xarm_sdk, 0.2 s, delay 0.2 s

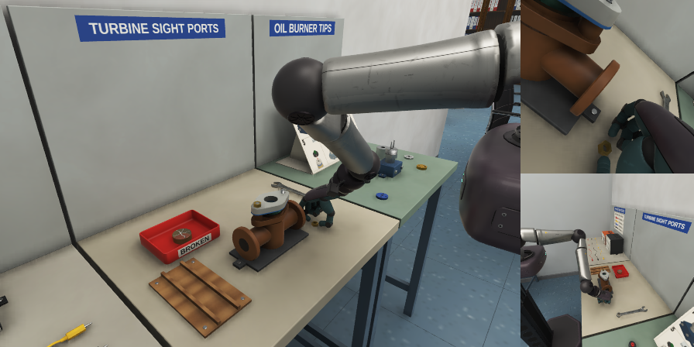R 500 -159 2, 0 0 -100, 100 1 0, 16, tips 17 25 107, 17 68 108, 7 43 74, -10 40 66, -21 39 59. Base. Camera 121 543 505, 58 -71 -40, -78 -63 -1
arm.set_servo_cartesian([499.6, -158.6, 1.9, -179.9, 0.0, 90.4])
arm.set_gripper_position(138)
arm.move_thumb(16.8, 25.3, 106.9)
arm.move_index(17.1, 68.4, 107.8)
arm.move_middle(6.5, 43.3, 73.8)
arm.move_ring(-9.7, 40.1, 65.6)
arm.move_little(-21.2, 39.1, 59.2)
base.move(0.0, 0.0, 0.0)

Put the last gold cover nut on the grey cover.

arm.set_servo_cartesian([499.6, -158.4, -3.2, -180.0, 0.0, 90.4])
arm.set_gripper_position(62)
arm.move_thumb(17.8, 30.3, 105.9)
arm.move_index(17.6, 60.9, 107.8)
arm.move_middle(6.5, 43.5, 73.5)
arm.move_ring(-9.8, 40.0, 65.6)
arm.move_little(-21.7, 39.7, 59.0)
base.move(0.1, 0.0, 0.0)
